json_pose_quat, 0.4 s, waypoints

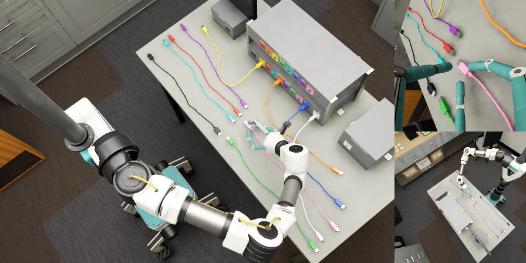R 490 -169 39, 1 81 -59, -2 -59 -81, 30, tips 0 -22 200, 19 10 199, -19 11 200. Base. Camera 144 -611 1428, 11 38 -92, 79 -60 -15
{"arm": {"position": [0.490, -0.169, 0.039], "rotation": [0.454, -0.891, 0.013, -0.002], "gripper": 0.030, "thumb": [0.000, -0.022, 0.200], "index": [0.019, 0.010, 0.199], "middle": [-0.019, 0.011, 0.200]}, "base": [0.000, 0.000, 0.000]}

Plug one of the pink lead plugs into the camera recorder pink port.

{"arm": {"position": [0.490, -0.150, 0.017], "rotation": [0.451, -0.893, 0.015, -0.004]}}
